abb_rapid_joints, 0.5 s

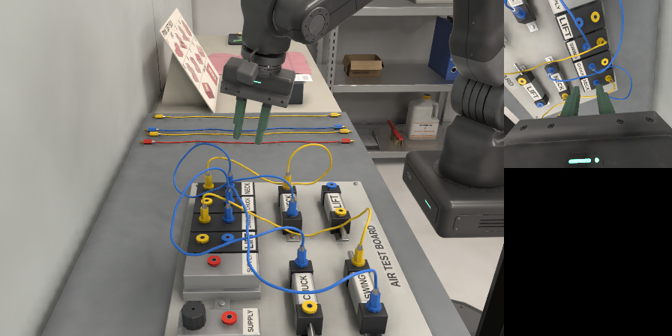R joints -29 31 83 -11 60 136, 559 159 202, 16 -11 -98, 96 -20 18, 27. Torso joints 454. Base. Camera 571 898 524, -2 -88 -47, -100 2 0
MoveAbsJ [-28.9,31.4,83.4,-11.2,60.4,136.3], vmax, fine, tool0;
g_MoveTo 27.5;
Set_torso [454.1];
Set_base [0.0,0.0,0.0];

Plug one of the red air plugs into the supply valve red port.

MoveAbsJ [-9.5,34.3,80.6,1.9,48.0,128.7], vmax, fine, tool0;
Set_base [-0.1,-0.2,0.0];
